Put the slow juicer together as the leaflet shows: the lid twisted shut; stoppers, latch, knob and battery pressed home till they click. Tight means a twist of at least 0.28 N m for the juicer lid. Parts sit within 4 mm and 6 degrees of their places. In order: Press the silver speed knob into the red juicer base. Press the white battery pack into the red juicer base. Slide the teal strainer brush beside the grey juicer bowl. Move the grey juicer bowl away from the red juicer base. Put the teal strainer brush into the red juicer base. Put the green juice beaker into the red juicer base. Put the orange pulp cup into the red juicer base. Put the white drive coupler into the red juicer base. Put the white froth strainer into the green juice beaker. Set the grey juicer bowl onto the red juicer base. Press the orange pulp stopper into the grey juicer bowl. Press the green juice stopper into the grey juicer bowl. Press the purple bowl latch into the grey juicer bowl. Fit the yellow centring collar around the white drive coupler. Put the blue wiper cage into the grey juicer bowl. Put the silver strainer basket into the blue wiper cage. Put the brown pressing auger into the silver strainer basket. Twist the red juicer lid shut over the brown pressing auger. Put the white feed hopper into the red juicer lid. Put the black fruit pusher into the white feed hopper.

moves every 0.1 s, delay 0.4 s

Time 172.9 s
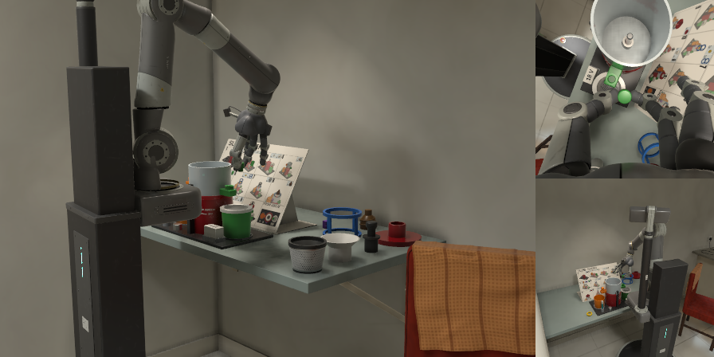C509 R478578797472594522546493589016t500479675i530594676m500518677r470595676e431459733

hold
hold
hold
R499504500
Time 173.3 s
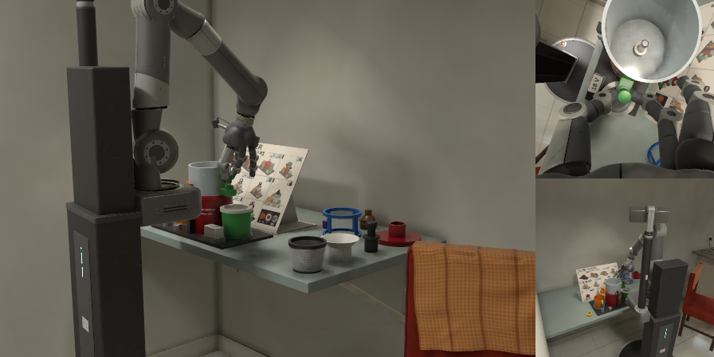C509 R471585795473594522548493588016t500479675i530594676m500518677r470595676e427459733

R499508500501500500500
R499509501
R500508500
R500507500
R500507501
R499506502
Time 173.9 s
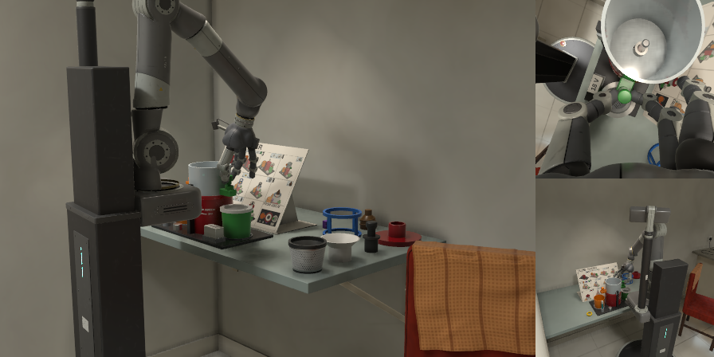C509 R471586795473594522548493588016t500479675i530594676m500518677r470595676e428459733

R497506502
R496508503
R496509504
hold
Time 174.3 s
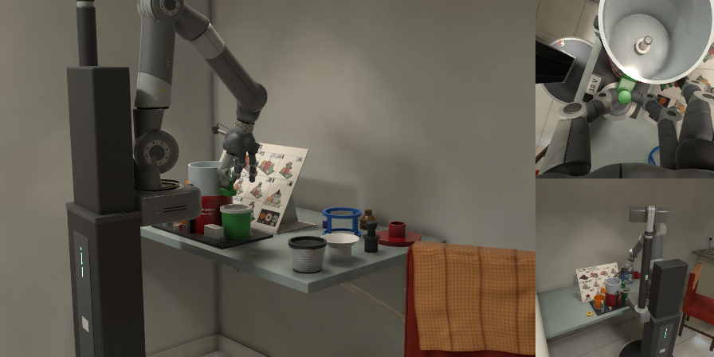C509 R471590795473594522548493588016t500479675i530594676m500518677r470595676e431459734

hold
R497505503
R499503501
R500500500
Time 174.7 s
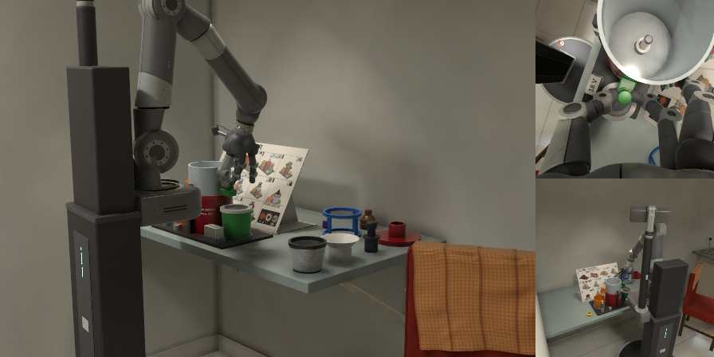C509 R471590795473594523548492587016t500479674i530594676m500518677r470595676e432459734

R501498500
R501498499
hold
hold
hold
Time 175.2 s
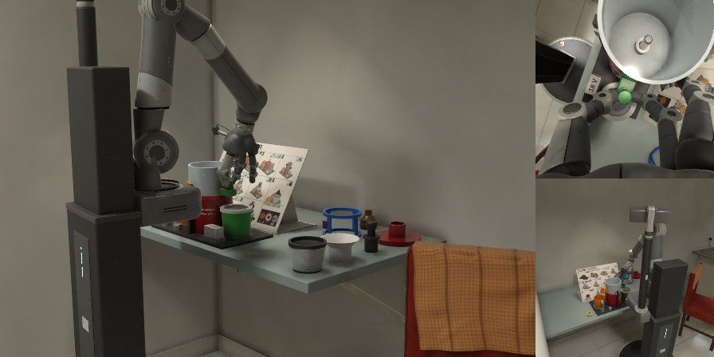C509 R471590795473594522548493588016t500479675i530594676m500518677r470595676e432459734

Rt500515494m500477490
Rt500501500m500499500
Rt500499500m500501500
Rt500497500m500502500
Rt500497499m500502499
Rt500495500i500509496m500505500r500508496
Rt500495500i500519490m500505500r500519490
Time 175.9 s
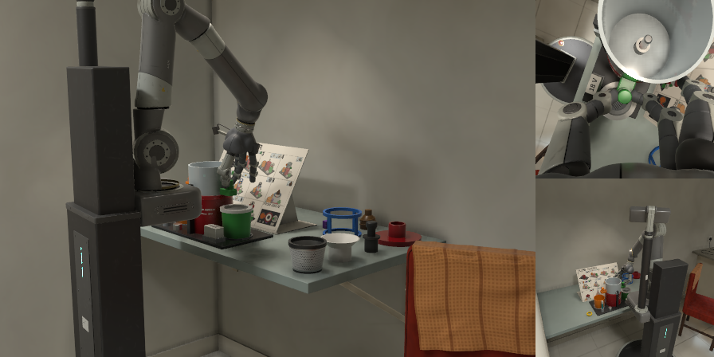C509 R471590795473594522548493588019t500478675i530594676m500520678r470595676e431459734

Rt500497501r500520488
Ri500516489r500518488
Ri500513490r500512491
Ri500511492r500508493
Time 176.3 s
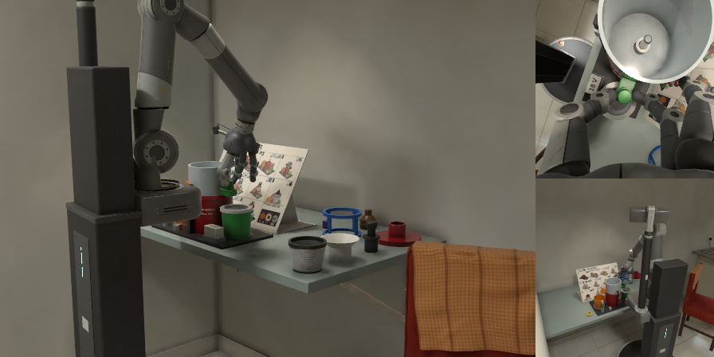C509 R471589795473594523548493588027t500474675i530599674m500524678r470599674e431459734

Rr500505496
Ri500503498
R506499498500501500500
R516495493499502500500
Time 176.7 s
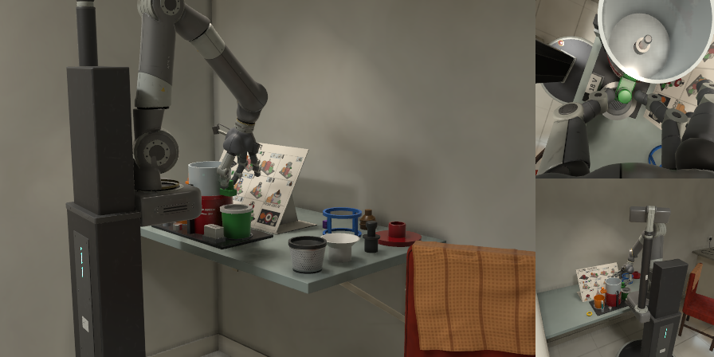C509 R471589795473594523548493588032t500471676i530619661m500526678r470621660e431459734

R528493489499504500500
R539494488499506499500
R545496490499509499500t500496500i500501499m500504500
R547499493499511499500
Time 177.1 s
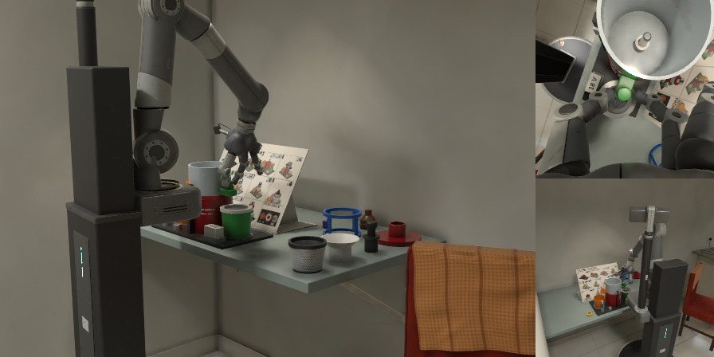C509 R473589794473594523549493587032t500471676i530624657m500526678r470625657e432459734

R547502496499511499500
R547504500499512498500
R547506505498511498500
R546508510498509499500e538512503
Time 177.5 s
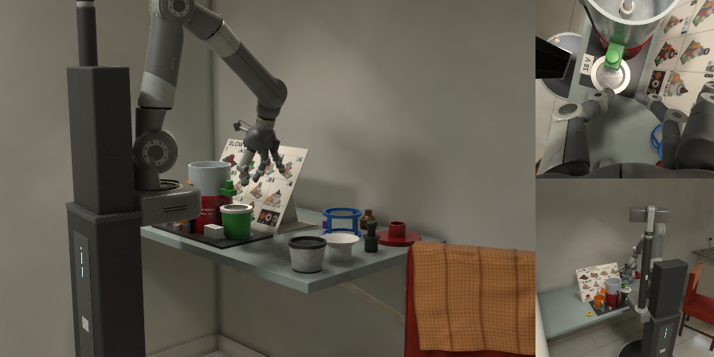C509 R491587790477594524558494581035t500470676i530624658m500528678r470625657e438460734

R544510515498506500500
R542512520498504500500
R539513525497503500500
R538515527497503500500
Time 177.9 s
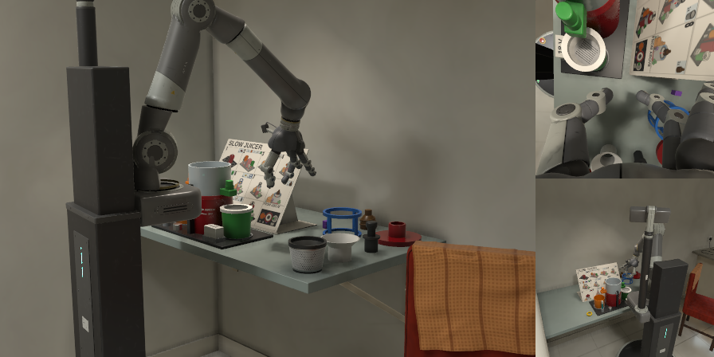C509 R512589791482595525571495571039t500468676i530623658m500530678r470625657e453463735

R537516527497503500500
R536517528498503501500
R534518529498503501500
R532521530498503500500
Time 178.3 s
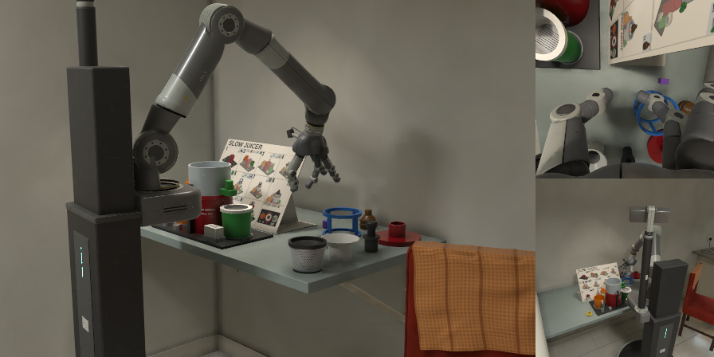C509 R530594800482596522575499566039t500467676i530623658m500530678r470625657e471471740

R524525531498502498500
R514531530497499495500
R504531526497497494500
R497526518498497494500
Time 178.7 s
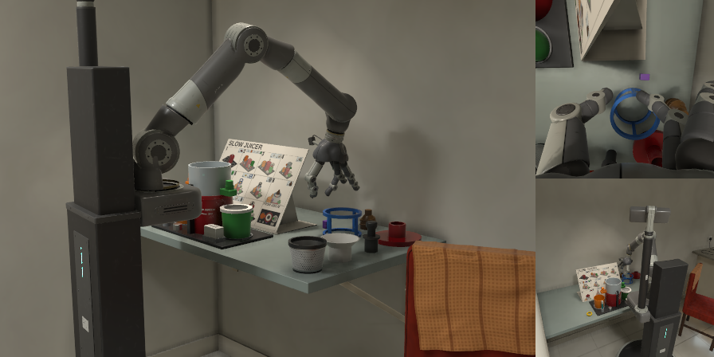C509 R546602812480596519578504562039t500467676i530623658m500530678r470625657e487484750

R495517509499498495500
R497507504
R499501502500499499500
hold
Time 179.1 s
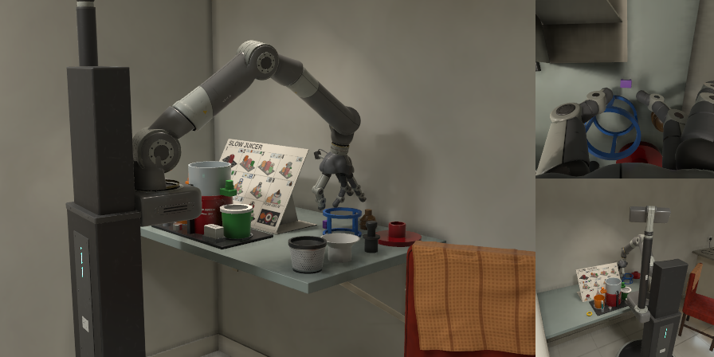C509 R551615824485598514577503563039t500467676i530623658m500530678r470625657e494496761

R499499500
R499504500500500499500
R499513500
R499519499
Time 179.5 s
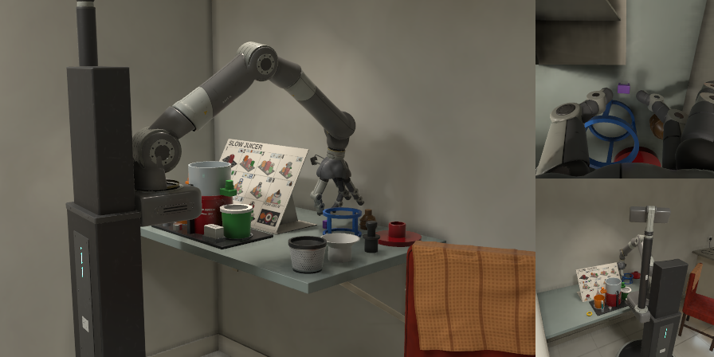C509 R550618825488598513576501565039t500467676i530623658m500530678r470625657e494497764

R500519499
R500516499
R500512500
R500508500
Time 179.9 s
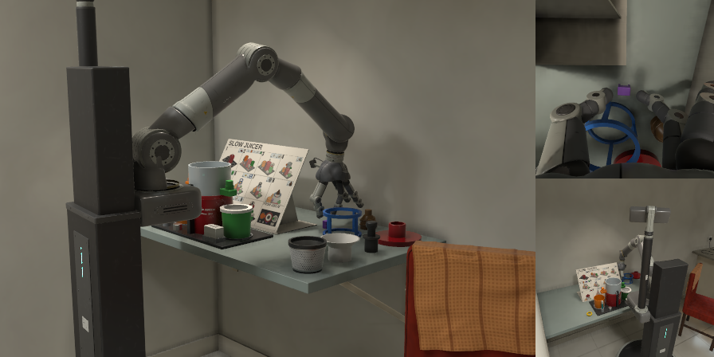C509 R550622825489599513576500565039t500467676i530623658m500530678r470625657e494498764

R500503500
hold
Rt500504500m500496500
R500500500t500512500m500488500
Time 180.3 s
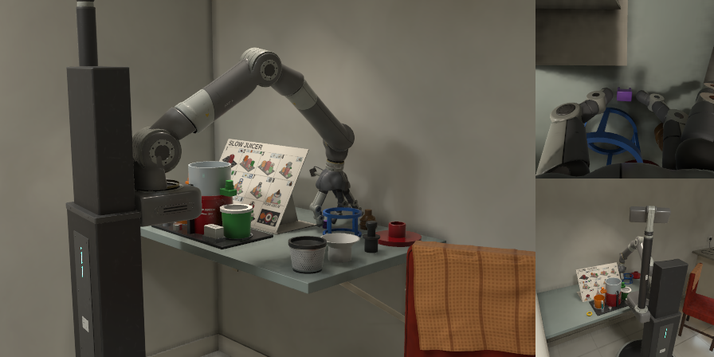C509 R550629825489599513576500565039t500467676i530623658m500530678r470625657e496502765

hold
Rt500511500m500489500
Rt500502499i500501499m500496498
Rt500505497i500497502m500489495r500496503
Rt500509495i500493506m500482492r500492507
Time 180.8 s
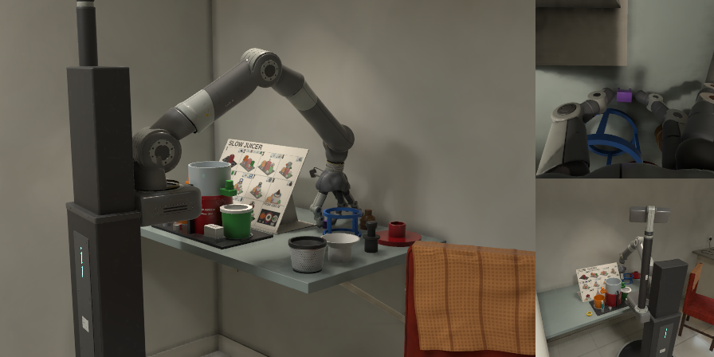C509 R550629825489599513576500565032t500471676i530623658m500526678r470625657e497502765

Rt500510496i500491507m500484494r500492506
Rt500511496i500493505m500484494r500492506
Ri500494504r500492506
Ri500493505r500492505
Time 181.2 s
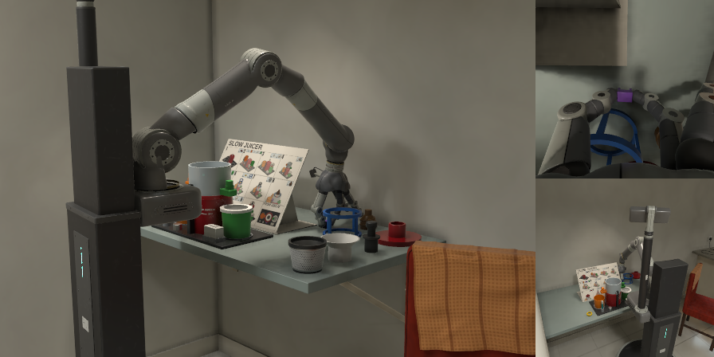C509 R550629825489599513576500565022t500476676i530622660m500521678r470624658e497502765

Ri500492505r500492505
Ri500494503r500492505
Rt500514495i500499500m500479492r500492505
Rt500523491i500499500m500466484r500494503e497498504
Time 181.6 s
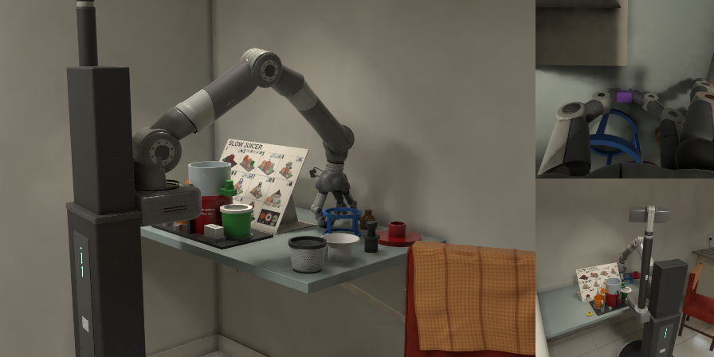C509 R550629825489599513576500565020t500477675i530612667m500520677r470615665e497502765

Rt500528487i500496502m500459477e492497511
Rt500528487i500494503m500458477r500497501e490498514
Ri500494503r500495502e490499514
Ri500495502e490499515
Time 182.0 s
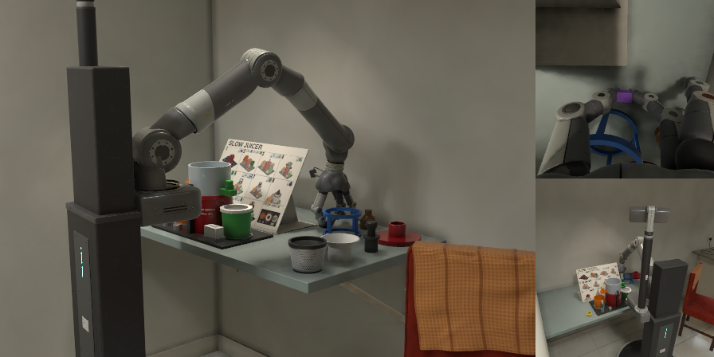C509 R550629825489599513576500565020t500477675i530604672m500520677r470604672e497502765

Ri500496502e490500515
R499499500e490500514
R500489498501501502500e493496505
R500476495501503504500
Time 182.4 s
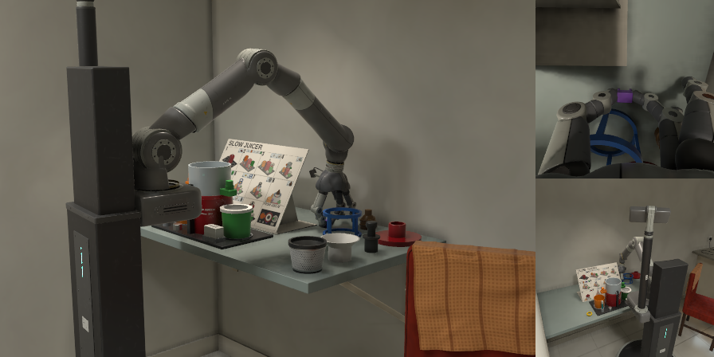C509 R550629825489599513576500565019t500478675i530599674m500520677r470598675e493501771

R501465490501504506500
R499458486502503508500
R495456480502501507500
R491459475502499505500
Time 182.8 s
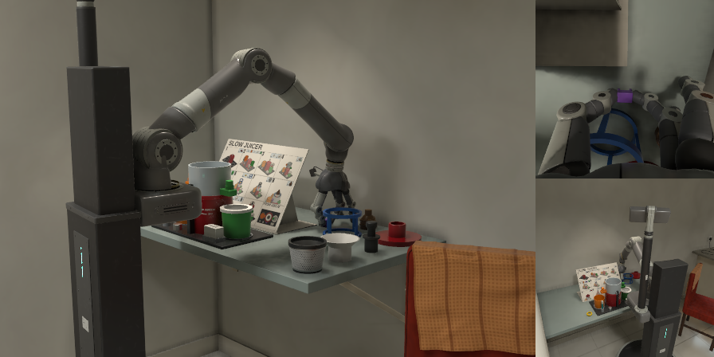C509 R550627825488598514577500564019t500478675i530596676m500520677r470595676e489501776

R483465472501497502500
R477471468501495500500
R472474467501493498500
R470477467500492497500
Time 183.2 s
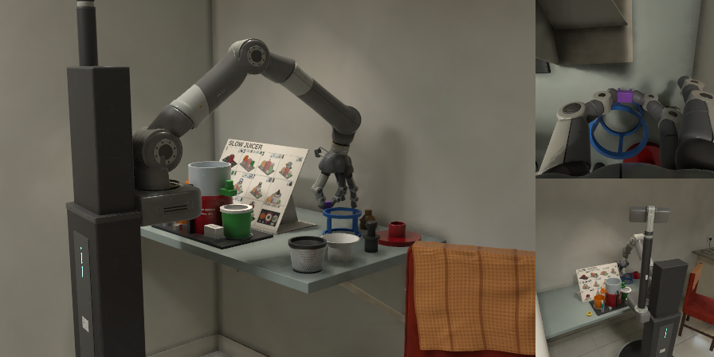C509 R549610819480596517579506561019t500478675i530595676m500520677r470595676e487493768

R467479469500492497500
R465480470501491497500
R463481473501488497500
R459482478500485497500
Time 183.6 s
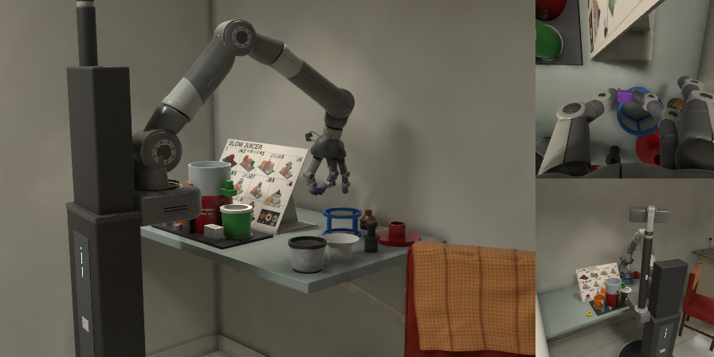C509 R540596805479596518575504566019t500478675i530595676m500520677r470595676e477479758

R456484485500482497500
R454485490500479498500
R453486494500477498500
R452487498500475499500
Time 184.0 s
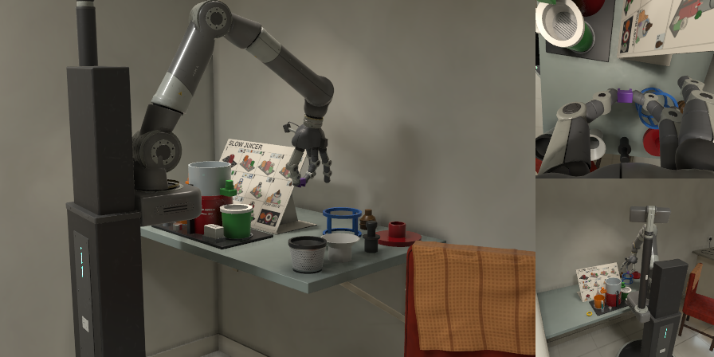C509 R525587792482597517565498576019t500478675i530595676m500520677r470595676e461468747

R451488501500475499500
R451489502500476499500
R451489503500476499500
R451490503500475499500
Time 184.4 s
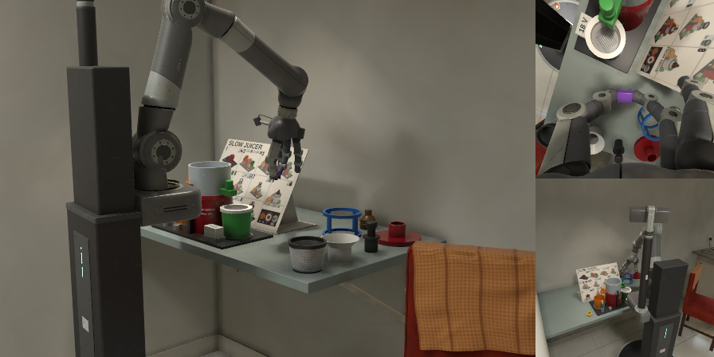C509 R505580787483598513539494592019t500478675i530595676m500520677r470595676e443461738

R451491504500476499500
R451492505501476500500
R451493506501476500500
R451495507500477500500
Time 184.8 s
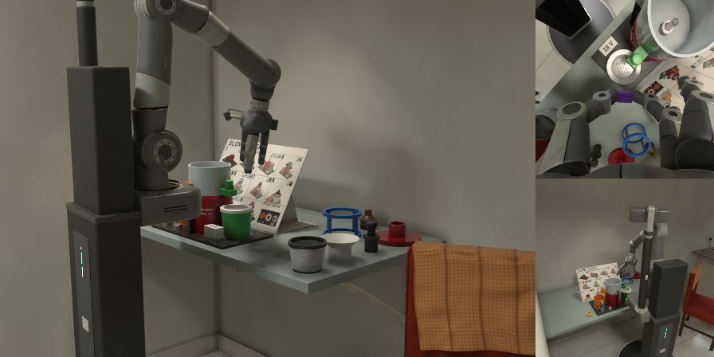C509 R484575787482598507503493600019t500478675i530595676m500520677r470595676e428459730

R452500509500477500500
R453507511499478500500
R462518516497482499500
R472527520496486498500
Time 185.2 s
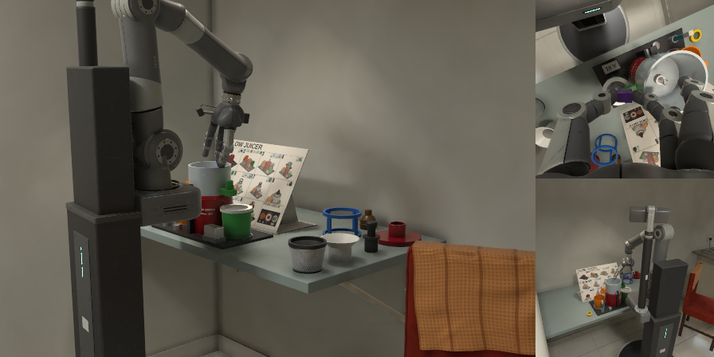C509 R462571789482598502467492594019t500478675i530595676m500520677r470595676e415460722

R485528520497491499500
R494523515498496499500
R499513509
hold
